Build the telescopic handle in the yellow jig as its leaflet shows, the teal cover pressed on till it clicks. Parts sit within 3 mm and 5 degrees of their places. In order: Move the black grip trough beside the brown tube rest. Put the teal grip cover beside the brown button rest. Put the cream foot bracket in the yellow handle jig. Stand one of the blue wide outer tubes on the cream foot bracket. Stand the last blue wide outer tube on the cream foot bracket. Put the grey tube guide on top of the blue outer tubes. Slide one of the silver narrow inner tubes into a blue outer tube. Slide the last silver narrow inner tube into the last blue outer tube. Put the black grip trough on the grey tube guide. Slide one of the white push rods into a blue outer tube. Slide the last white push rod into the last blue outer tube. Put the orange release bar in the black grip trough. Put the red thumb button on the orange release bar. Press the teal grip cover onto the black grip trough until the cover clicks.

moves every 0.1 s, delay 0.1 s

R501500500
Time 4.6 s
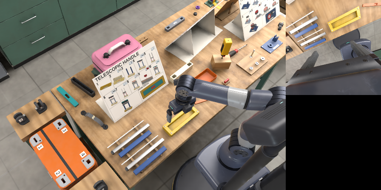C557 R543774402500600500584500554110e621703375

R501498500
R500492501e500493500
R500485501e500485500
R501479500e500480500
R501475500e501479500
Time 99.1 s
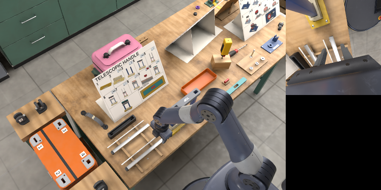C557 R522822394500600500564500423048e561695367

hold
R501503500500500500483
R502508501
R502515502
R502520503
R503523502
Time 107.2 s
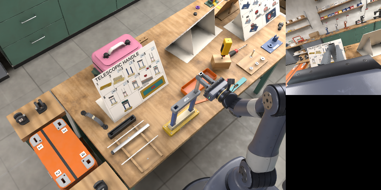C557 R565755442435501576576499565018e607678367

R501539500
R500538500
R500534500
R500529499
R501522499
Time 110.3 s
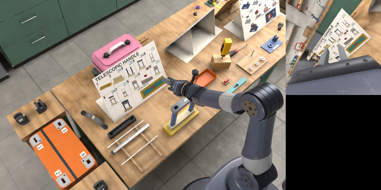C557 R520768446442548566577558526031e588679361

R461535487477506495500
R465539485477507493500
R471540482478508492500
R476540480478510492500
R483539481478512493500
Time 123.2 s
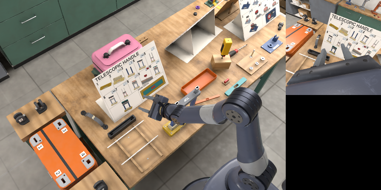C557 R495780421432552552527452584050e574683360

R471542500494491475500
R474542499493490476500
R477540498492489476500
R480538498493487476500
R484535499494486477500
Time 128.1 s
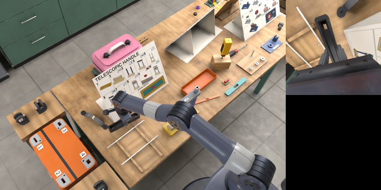C557 R477822421500600500462500592029e540730378

R521475505500527500500
R521475505500527500500
R521475505500527499500
R521476506500528499500
R521476506500528500500
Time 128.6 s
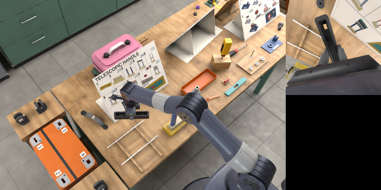C557 R488809424501600500514500599029e548716378

R521477505500527500500
R521476505500527500500
R521477505500528500500
R521477505499528500500
R521477505499528500500
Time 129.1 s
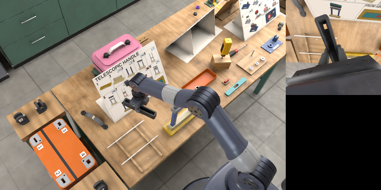C557 R498798427500600499557500582029e556705377

R521478505500527500500
R521478505500527499500
R520478505500527499500
R521478506500528500500
R522478505500528500500
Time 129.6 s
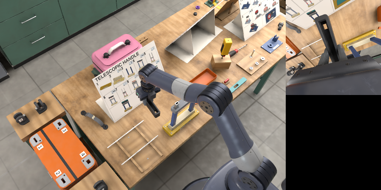C557 R509787430500600499591500542029e565697376

R521478505500527500500
R521479505500527500500
R521478505500528500500
R521478505500527500500
R521478505500527500500
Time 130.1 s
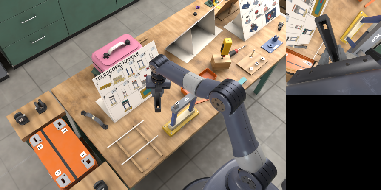C557 R520775432499600499600501491029e573690373

R521478505500528500500
R521478505500528499500
R522478506500528499500
R521478505500527500500
R519480504500524500500
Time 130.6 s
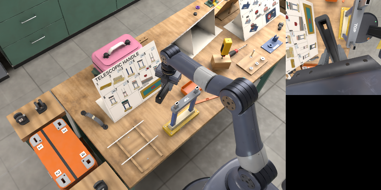C557 R531764435499600500582500442029e580685371

R516483503500521500500
R512487503500515500500
R508491501500509500500
R504496500500504500500
R502498500
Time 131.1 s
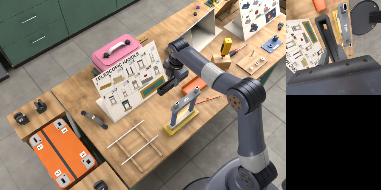C557 R536758437499600500565500424029e584684370

hold
hold
R505501498
R509502496
R514504493
R520507490500501500500
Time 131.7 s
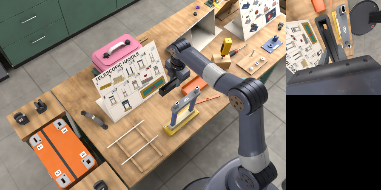C557 R539759435499600500565500424029e586682368

R525509488
R527510487
R524510488
R519511490
R513512493
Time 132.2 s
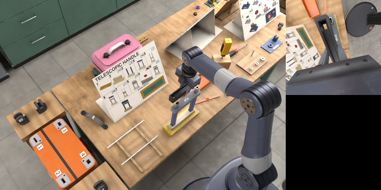C557 R552766429499600499565500424029e592678362

R508512496
R503511498
R501511499
R501510499
R501508500
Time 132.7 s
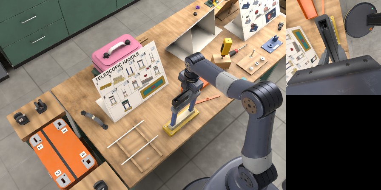C557 R553771428499600500565500424029e592678363

R501510500
R500512499
R500514499
R501515499
R501515499
hold
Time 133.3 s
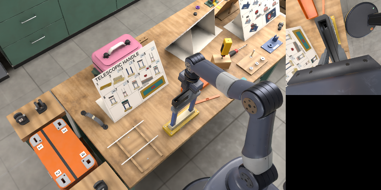C557 R554771429499600500564501424029e592678363

hold
R500513499
R500510499
R501506499
R501501499
R501498500
R501496501
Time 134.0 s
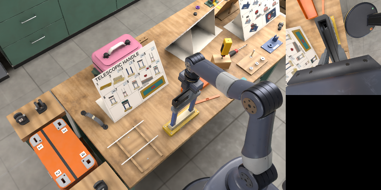C557 R554771428499600499565500424029e592678363

R502498501
R502502500501500499500
R501505500
R500507500
R501508500
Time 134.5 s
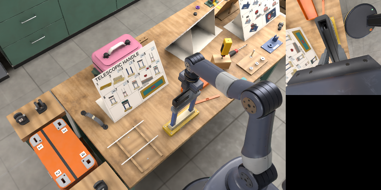C557 R554772429500600500565500424029e592678363

R501507499
R501504499
R501502499
R501502500500500500500
hold
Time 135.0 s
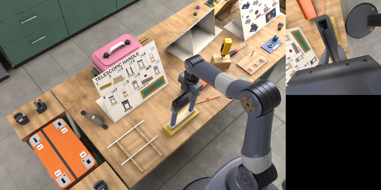C557 R554774429500600500564500424029e592679364

hold
hold
R501501500500500499513
hold
hold
R501500499501500500500
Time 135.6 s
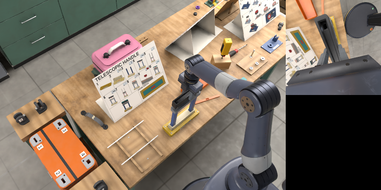C557 R554775429500600499564500424042e591679365

R501498499
R501494499
R499488499
R496480499
R490475496
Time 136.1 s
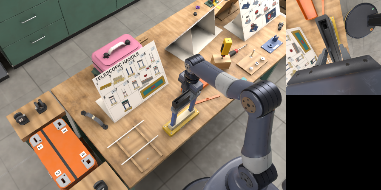C557 R554771429500600500564500424042e592678362

R482472491
R472475485
R462483479
R457496474
R457510472
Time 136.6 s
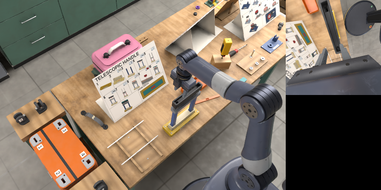C557 R539760421500600501564500423042e588678358

R461524473
R465535474
R471543477
R478548481
R485554485
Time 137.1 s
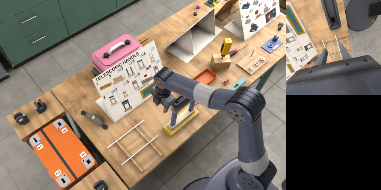C557 R519777408500600500564500423042e576683360

R491555490
R497557494
R504557498
R509554502
R511546504
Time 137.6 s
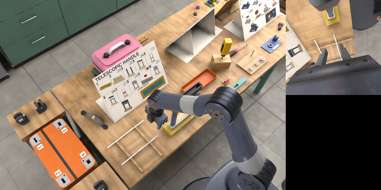C557 R517810404500600500564500424042e564693368

R511535504
R509523503
R506512502
R503505501
R501500500
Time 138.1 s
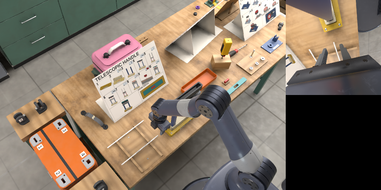C557 R520822406500600500564500424042e560698373

hold
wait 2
R501503500500500500478
R501508500
R502515499
R502520499500499500500
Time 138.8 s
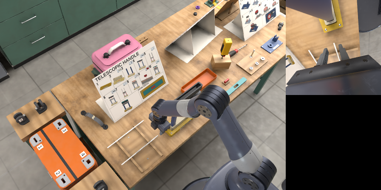C557 R520825406500600500564500424027e559700374

R501523499
R501524500
R502520500
R502515500
R501509499
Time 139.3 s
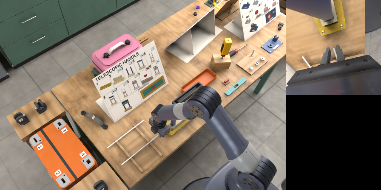C557 R521837406500600500565500424020e554708378

R501505499
R501502499
hold
R501499500
hold
R501499500500500500480
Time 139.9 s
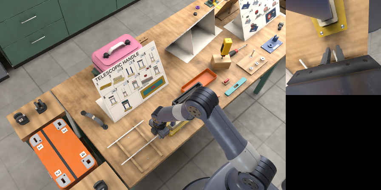C557 R521839406500600500565500424020e554709378

hold
hold
hold
hold
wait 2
R501496500
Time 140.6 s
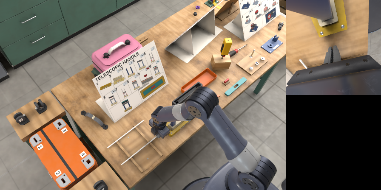C557 R521839406500600500565500424005e554709378

R501491500
R501483499
R500476497501499501500
R499466493503496502500
R498458490505492502500
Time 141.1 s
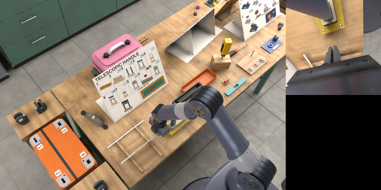C557 R520829404499600502567503426005e558701373

R496451488508488504500
R495447487511484506500
R495445491514483508500
R494444497516483510500
R494443504518483510500
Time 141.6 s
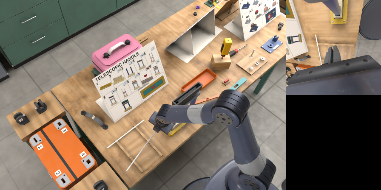C557 R517800399483596522583527451005e574682355

R495443511519484510500
R497442516520485511500
R500440519521486511500
R504441521522487509500
R506440523523489509500
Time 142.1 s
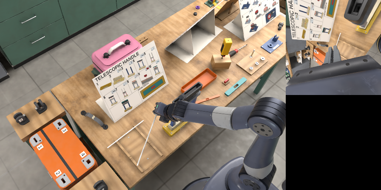C557 R517765409454573550583555495005e596672342

R510439525522491509500
R514440525521493509500
R518441525521495509500
R521443524519498509500
R523450522516500508500
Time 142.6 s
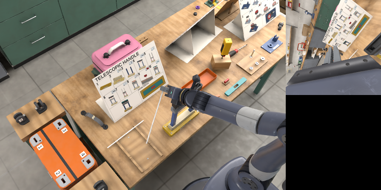C557 R524737420439545566573564524005e612670331

R523456521514501507500
R525459520514501506500
R531455521517501504500
R537452523520501501500
R539454522522500496500
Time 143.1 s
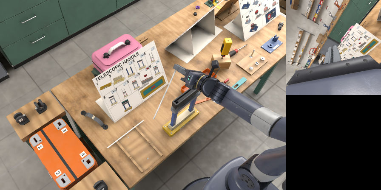C557 R539713431437517576568559543005e617671322

R539460519523500492500
R539466517524500488500
R537473515522499486500
R534483512519499484500
R530492510516499484500
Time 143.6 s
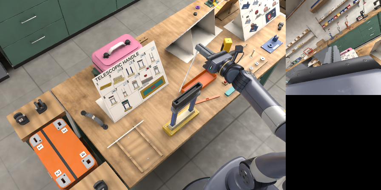C557 R560697440437500577576515563005e615671317

R523501507512499487500
R516508505507499491500
R508513503504499495500
R503513501
R501510501
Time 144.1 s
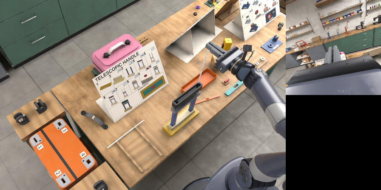C557 R566701442435499576576500565005e612671320

R501506500
R500503500
R500501500
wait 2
R500501500
R500504500
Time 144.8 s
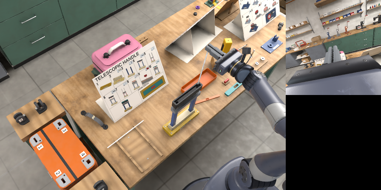C557 R566703442435500576576500565005e612671321

R500507500
R500510500
R500512500
R500512500
R500509500
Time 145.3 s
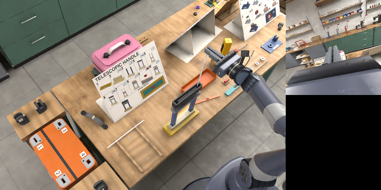C557 R566708442435500576576500565005e612671323

R500507500
R500505500
R500503501
hold
hold
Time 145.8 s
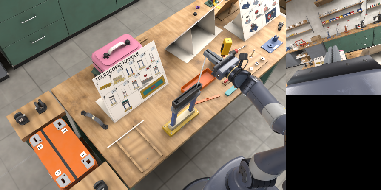C557 R565711442435500576576500565005e612670325

hold
R501505500
R501511500
R500519500
R500527500
R500534500
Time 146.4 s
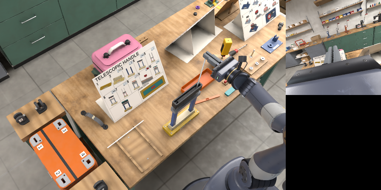C557 R565717442435500576576500565005e611670330

R500539501
R500541501
R500542500
R500541500
R500540500
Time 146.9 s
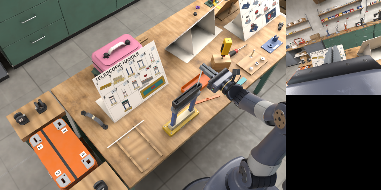C557 R565738442435500576576500565005e609672350

R501540500
R501539500
R500536500
R500531499
R501523499
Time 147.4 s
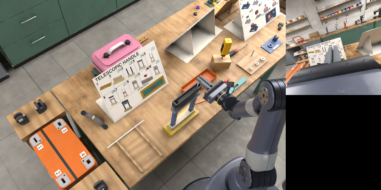C557 R565759442435500576576500565005e606681373

R501516499
R500509500
R500505500
hold
hold
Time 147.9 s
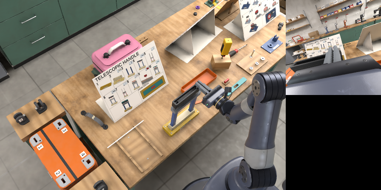C557 R565766442435500576576500565005e605684379

R500500499
hold
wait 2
R501500500500500499515
hold
R500499500500500500500
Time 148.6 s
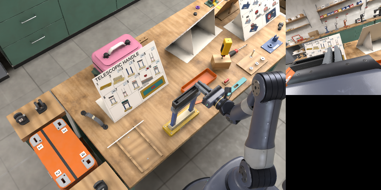C557 R565766442435500576576499565019e605684379

hold
R500498500
R499494501498500500500
R494490504495501501500
R488486509492502502500
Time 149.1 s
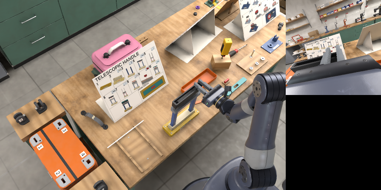C557 R563763444436504577577504564020e605682375

R480483513487503504500
R472481516482505507500
R465483517478507508500
R460487515475507509500
R457494512474508510500
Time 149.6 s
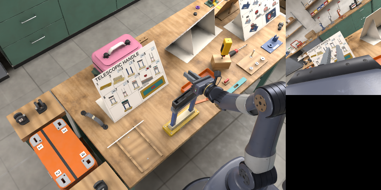C557 R548755452441522578580533551020e600675359

R456502509474508509500
R455511506474508507500
R454519503474508503500
R454527499475508499500
R458533495475508497500
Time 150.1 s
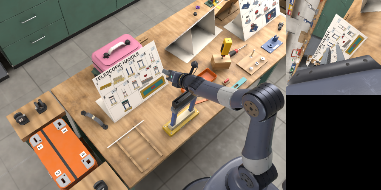C557 R521764455452556567581557511020e589678362

R462538491475509496500
R467542487475510496500
R474543485476512496500
R479544483476514496500
R484545480477515495500
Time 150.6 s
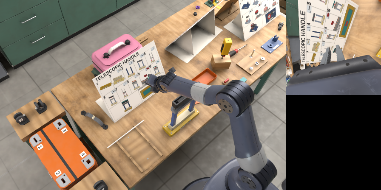C557 R506785448468583546583548471020e572689371

R487548478477515494500
R491548476478516493500
R494549474478517492500
R497545474480515492500
R500540476483513491500
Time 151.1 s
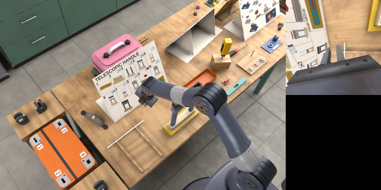C557 R500813434492599511571513431020e557707380

R501531481487510492500
R501522486491507495500
R502512492496504498500
R502504496498501499500
hold
